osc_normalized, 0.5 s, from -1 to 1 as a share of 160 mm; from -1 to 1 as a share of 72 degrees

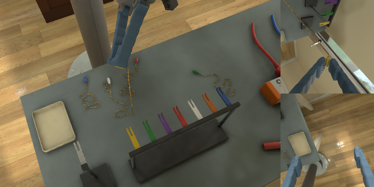R 460 -624 287, 0 0 -100, -42 -91 0, 124. L 634 -266 316, 45 -75 -48, 71 -3 71, 8. Camera 882 -420 732, -35 30 -89, 66 76 0

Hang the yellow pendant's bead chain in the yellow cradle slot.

[0.000, 0.000, 0.000, 0.000, 0.000, 0.000, -1.00, 0.189, -0.144, -0.482, -0.504, 0.304, 0.132, 0.86]
